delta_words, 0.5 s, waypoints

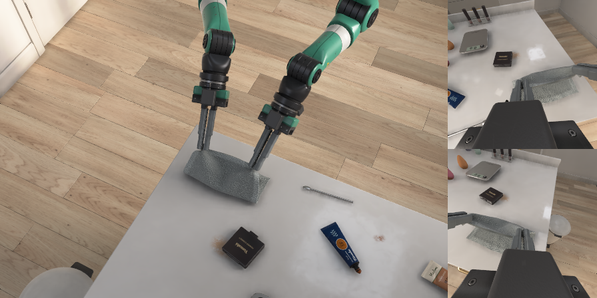R -76 1015 678, -17 65 -74, -97 -1 22, 4. L 48 1014 621, -45 66 -61, -81 -1 59, 4. Base. Camera 1872, -2 84 55, 100 3 0

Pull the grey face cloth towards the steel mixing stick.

R right 7 down 52 away 9 tipaway 5 cw 5 tipright 2 open 1 L right 3 down 53 near 3 tipaway 3 cw 4 tipright 3 open 1 B500500500
